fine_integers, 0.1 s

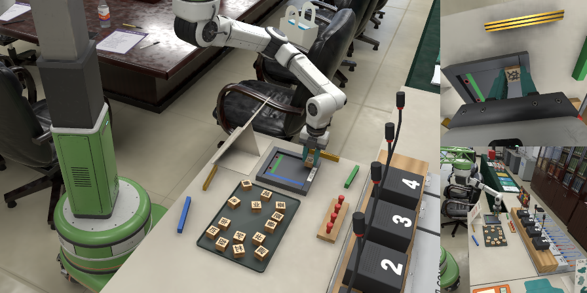R 741 -51 40, 0 0 -100, 92 -40 0, 29. Base. Camera 429 -1313 1042, -1 80 -61, 100 3 3
74126,-5139,3964,-26272,-17221,30,2889,0,0,0

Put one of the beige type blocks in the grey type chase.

74126,-5133,3969,-26265,-17231,28,4389,2,-2,-2
